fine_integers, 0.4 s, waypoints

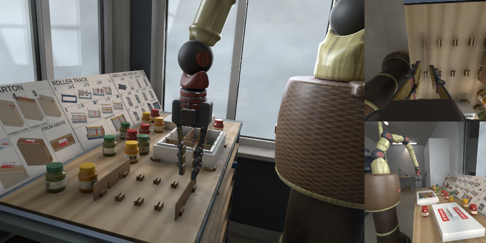R 358 399 106, 0 -1 -100, 98 17 0, 22. Base. Camera 102 972 395, 43 -87 -26, -89 -46 6
35842,39873,10607,20155,24052,-124,2197,0,0,0

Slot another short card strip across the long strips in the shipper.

35722,39952,9696,20196,24100,-59,2198,2,0,2
